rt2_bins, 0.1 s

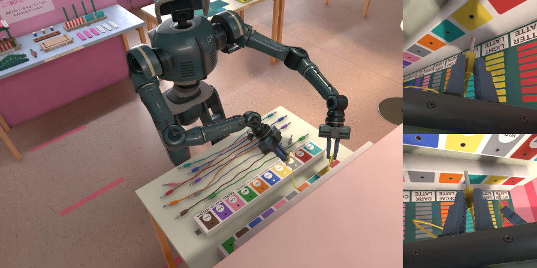R 546 86 136, 60 32 -74, -49 87 -2, 12. L 659 227 134, 40 -43 -81, 79 61 7, 13. Base. Camera 1122 -621 1119, -63 37 -68, 58 81 -9

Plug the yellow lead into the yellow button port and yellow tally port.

0 128 128 123 130 128 128 254 128 128 123 127 128 128 255 128 128 128
